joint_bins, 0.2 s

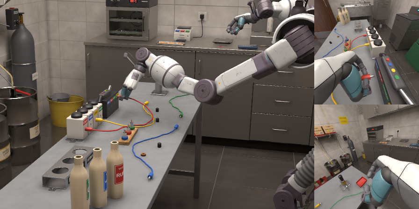R joints 97 99 -62 137 58 -60 110, 591 -427 1186, 49 42 -76, 66 -75 1, 14, tips 24 34 133, 26 82 135, 9 54 93. L joints 77 3 -22 60 -15 -107 130, 951 211 893, 46 -2 -89, 36 -91 21, 3, tips 24 -40 133, 28 -70 135, 9 -56 79. Torso joints 464. Base. Camera -308 2312 1586, 43 -86 -28, -89 -45 1

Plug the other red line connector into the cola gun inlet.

128 128 128 128 128 128 128 30 128 128 128 128 128 128 128 128 128 130 126 130 112 126 139 134 0 128 128 128 128 128 128 128 128 128 128 128 128 128
